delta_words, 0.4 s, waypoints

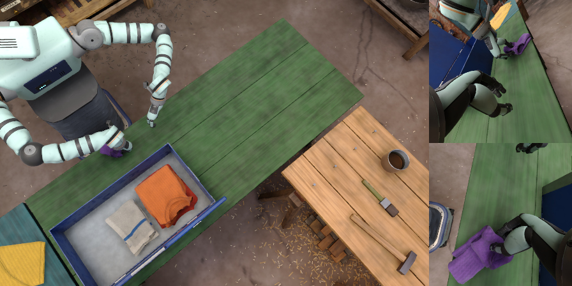R -402 1442 438, -57 82 -3, 82 57 3, 7, tips 13 27 105, 18 46 105, 3 47 106. L -245 1398 563, 0 100 -1, 34 1 94, 24, tips 13 -21 104, 18 -58 106, 3 -58 105. Base. Camera 1470, 2 95 31, 100 -2 0

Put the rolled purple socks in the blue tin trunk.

R left 13 up 46 tipaway 1 tipright 27 close 7t501517494i499490496m500494497 L right 0 close 1t500500500i500500500m500500500 B500500500
